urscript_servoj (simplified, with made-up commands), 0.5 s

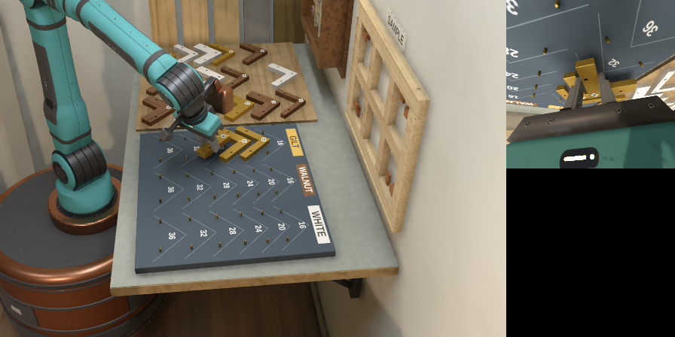R joints 56 -5 109 23 79 -101, 426 -394 55, 29 24 -92, -64 77 0, 27. Camera 254 -1600 946, 18 76 -62, 97 -23 0
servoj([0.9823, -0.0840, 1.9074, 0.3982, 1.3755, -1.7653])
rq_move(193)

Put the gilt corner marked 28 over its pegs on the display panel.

servoj([0.9845, -0.0828, 1.9245, 0.3998, 1.3575, -1.7661])
rq_move(255)
